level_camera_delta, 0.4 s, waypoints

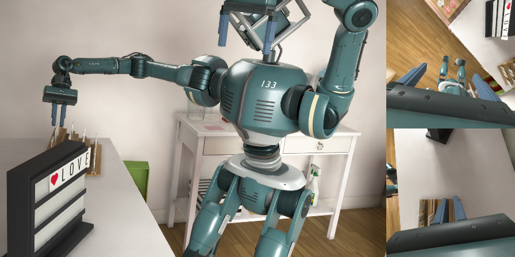R -418 445 1442, 9 87 -49, -92 -12 -37, 15. L 128 81 1025, 0 100 0, -79 0 61, 110. Base. Camera 637, 3 28 96, 99 -11 0

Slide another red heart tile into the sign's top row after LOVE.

R476519536503522486500 L500500500 B500500500
